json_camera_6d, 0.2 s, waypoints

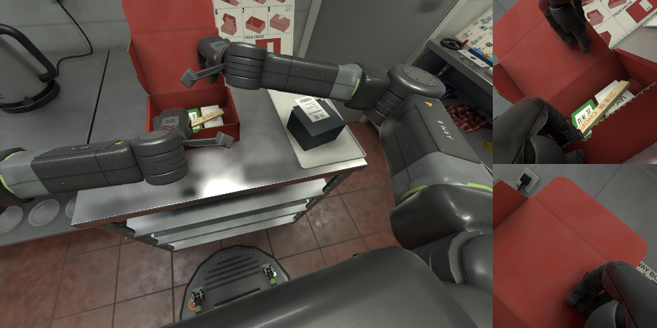R -107 -258 517, -27 5 96, -38 -92 -6, 32, tips 15 23 124, 21 70 125, 4 70 125, -13 71 122, -28 73 109. L -158 -74 498, -11 21 97, 21 96 -18, 0, tips 15 -44 122, 23 -55 126, 4 -56 126, -12 -57 122, -28 -61 109. Base. Head -17 52. Camera 1262, 4 -51 -86
{"right": {"position": [-0.107, -0.258, 0.517], "rotation": [-0.883, 0.385, -0.269, -0.385, -0.921, -0.056], "gripper": 0.032, "thumb": [0.015, 0.023, 0.124], "index": [0.021, 0.070, 0.125], "middle": [0.004, 0.070, 0.125], "ring": [-0.013, 0.071, 0.122], "little": [-0.028, 0.073, 0.109]}, "left": {"position": [-0.158, -0.074, 0.498], "rotation": [0.973, -0.180, 0.145, 0.205, 0.961, -0.184], "gripper": 0.000, "thumb": [0.015, -0.044, 0.122], "index": [0.023, -0.055, 0.126], "middle": [0.004, -0.056, 0.126], "ring": [-0.012, -0.057, 0.122], "little": [-0.028, -0.061, 0.109]}, "base": [0.000, 0.000, 0.000], "head": [-0.296, 0.899]}

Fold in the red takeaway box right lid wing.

{"right": {"position": [-0.108, -0.260, 0.519], "rotation": [-0.883, 0.385, -0.270, -0.385, -0.921, -0.056], "gripper": 0.034, "thumb": [0.015, 0.023, 0.124], "index": [0.021, 0.070, 0.125], "middle": [0.004, 0.074, 0.125], "ring": [-0.013, 0.070, 0.121], "little": [-0.028, 0.073, 0.109]}, "left": {"position": [-0.159, -0.067, 0.510], "rotation": [0.971, -0.182, 0.152, 0.211, 0.957, -0.200], "gripper": 0.000, "thumb": [0.020, -0.075, 0.105], "index": [0.019, -0.033, 0.116], "middle": [0.005, -0.044, 0.120], "ring": [-0.012, -0.051, 0.120], "little": [-0.027, -0.059, 0.109]}, "base": [0.000, 0.000, 0.000], "head": [-0.297, 0.899]}
